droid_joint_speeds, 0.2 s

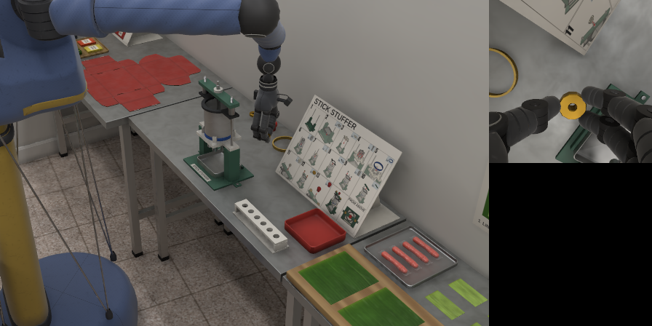R joints 98 40 -125 103 -60 -1 -64, 732 -266 134, 0 1 -100, -81 -59 0, 21, tips 0 -22 176, 15 21 178, -15 21 178. Torso joints 812. Base. Camera -201 -2009 1330, 36 75 -56, 90 -43 1

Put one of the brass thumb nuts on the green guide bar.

[0.36, -0.02, -0.03, 0.29, -0.14, 0.15, -1.05, 0.96, 0.000, 0.000, 0.000, 0.000, 0.000, 0.000, 0.000, 0.000, 0.000, 0.003, 0.000, 0.000, 0.00]
